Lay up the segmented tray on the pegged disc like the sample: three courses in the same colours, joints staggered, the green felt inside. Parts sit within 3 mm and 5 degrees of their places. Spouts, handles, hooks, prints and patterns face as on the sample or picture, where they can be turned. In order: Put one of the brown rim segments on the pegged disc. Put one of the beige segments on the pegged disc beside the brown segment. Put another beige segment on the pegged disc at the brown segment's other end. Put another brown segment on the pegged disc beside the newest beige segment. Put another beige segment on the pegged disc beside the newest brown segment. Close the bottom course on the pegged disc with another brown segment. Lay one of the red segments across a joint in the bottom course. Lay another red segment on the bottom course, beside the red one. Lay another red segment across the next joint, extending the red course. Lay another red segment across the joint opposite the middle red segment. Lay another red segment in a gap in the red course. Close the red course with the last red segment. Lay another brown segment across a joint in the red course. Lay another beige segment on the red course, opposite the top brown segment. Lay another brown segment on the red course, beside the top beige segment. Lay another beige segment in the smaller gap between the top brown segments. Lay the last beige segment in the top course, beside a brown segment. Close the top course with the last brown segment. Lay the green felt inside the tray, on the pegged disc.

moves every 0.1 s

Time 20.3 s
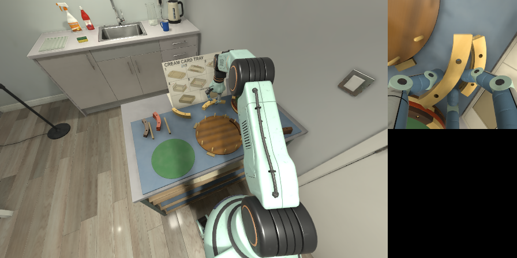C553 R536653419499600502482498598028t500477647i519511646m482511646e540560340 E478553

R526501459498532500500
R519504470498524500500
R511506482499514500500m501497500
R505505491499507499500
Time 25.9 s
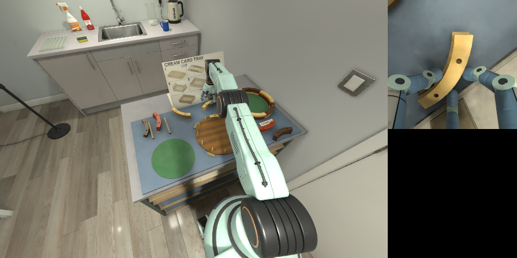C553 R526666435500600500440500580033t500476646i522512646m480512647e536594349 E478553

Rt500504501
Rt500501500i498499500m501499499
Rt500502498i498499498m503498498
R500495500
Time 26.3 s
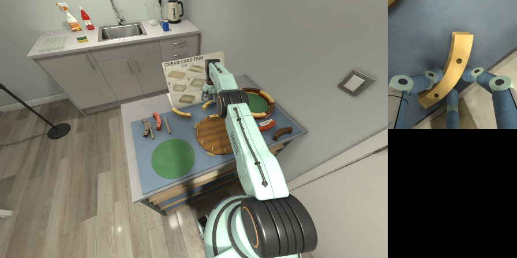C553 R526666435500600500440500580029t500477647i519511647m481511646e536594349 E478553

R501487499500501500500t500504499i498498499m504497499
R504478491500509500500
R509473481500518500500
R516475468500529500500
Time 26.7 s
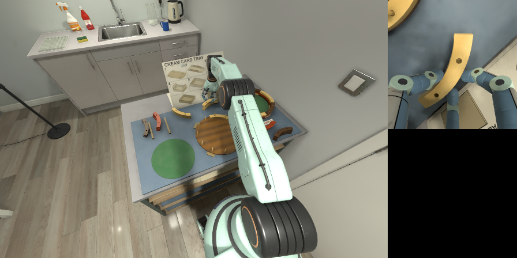C553 R528657431500600500451500587027t500477647i519511646m483511647e537578346 E478553

R520482458500539500500
R522490453499543500500
R523496451499544499500
R523499451499545499500
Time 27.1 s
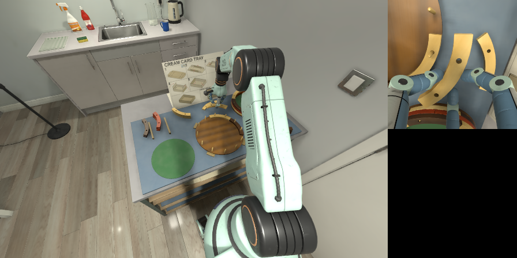C553 R537652414500600501503499600027t500477647i519511646m483511647e541550334 E478553

R522499451498546500500m501497499
R523500452498545500500
R524500451499546500500
R523500451499546500500
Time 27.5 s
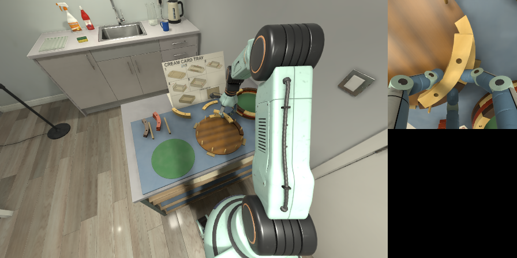C553 R548652390500600501573499569027t500477647i518511646m483511647e546535322 E478553

R522500451499545499500
R523500452499545499500
R523499452499545500500
R522500453499545500500
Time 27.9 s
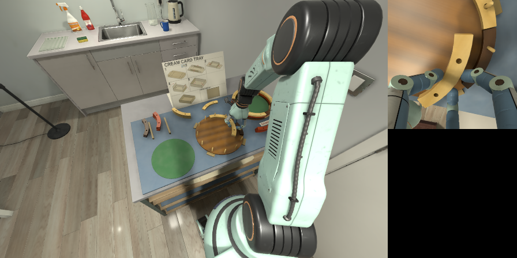C553 R558652369500600501600500507027t500477647i518511646m483511647e550526311 E478553

R522501453499545500500
R520501459499539500500
R517502466499532499500
R511504476499523499500
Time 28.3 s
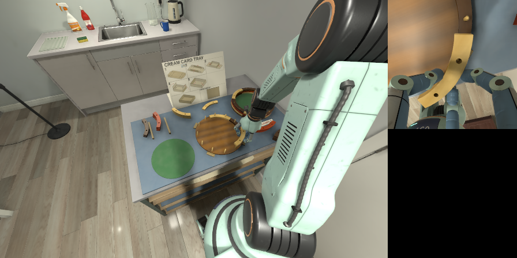C553 R566653352500600501589501455027t500477647i518511646m483511647e553520302 E478553

R506504486499514500500
R503503494499506500500
hold
R500500500
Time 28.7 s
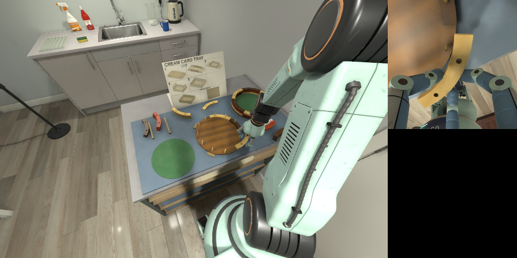C553 R568654347500600500579500439027t500477647i518511646m483511647e554520301 E478553

hold
hold
R495503503
R490505506
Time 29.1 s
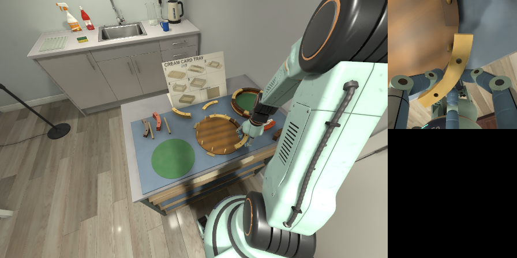C553 R568654347500600500579500439027t500477647i518511646m483511647e553520302 E478553

R490505506
R493504504
R497504502
R499504501
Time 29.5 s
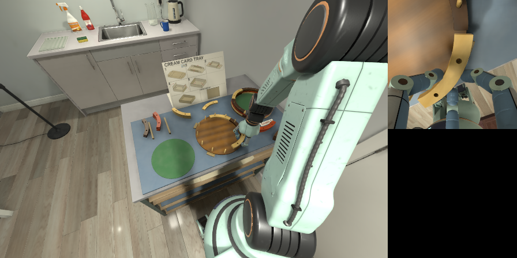C553 R565657349500600500579500439027t500477647i518511646m483511647e552521304 E478553

R500505500
R500506500
R500509499
R500512499
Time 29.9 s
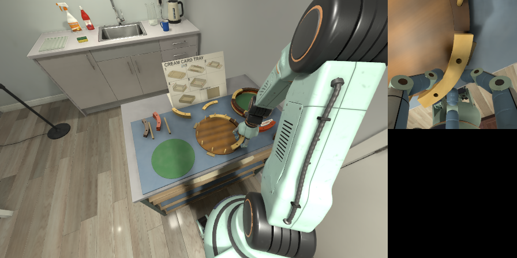C553 R564660349500600500579500439027t500477647i518511646m483510647e553523306 E478553

R500515499
R500516499
R500513499
R501509500
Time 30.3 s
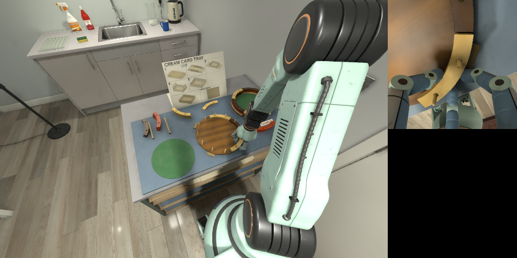C553 R564666349500600500579500439027t500477647i518511646m483510646e554526311 E478553

R501505500
hold
hold
Rt500502499i500499500m501499500
R500499500t500501500i500499500m500499500
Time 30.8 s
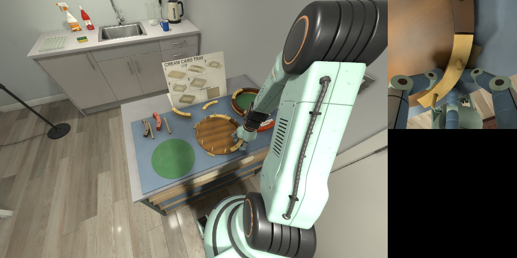C553 R565667349500600500579500439028t500477647i518511646m482510647e554527312 E478553

R500494500t500498500i502501500m498501500
R501488500t500496500i504502500m496502500
R506477502t500491500i509505500m490505500
R513469504500502500500t500487499i513507500m486508500
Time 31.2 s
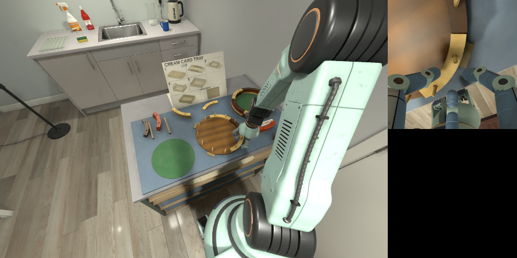C553 R566659350500600500579500439041t500470647i524514646m476514647e554524308 E478553

R531475509500507500500
R548485514500510500500
R557494518500512500500t500499500
R559499518499513500500
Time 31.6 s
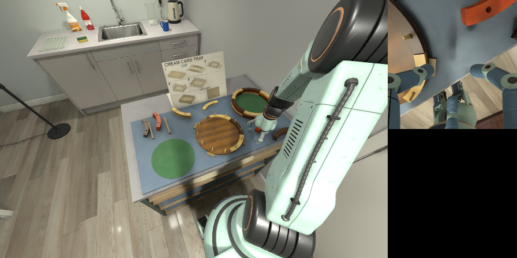C553 R587653356499600500569501427060t500462646i532519646m467519647e561523306 E478553

R560500517500513499500
R559501517500512499500
R558501517500512499500
R557501517500512499500
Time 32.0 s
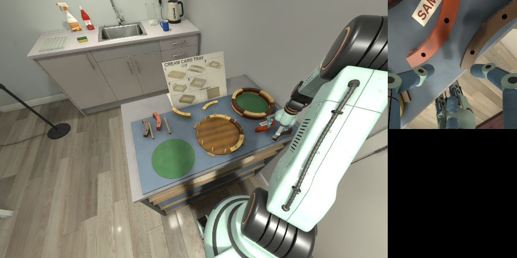C553 R613653363499600500554500416060t500462646i533519646m467519647e575531311 E478553

R549501514500510499500
R541503512501509499500
R528505508501506499500
R515506505500503499500
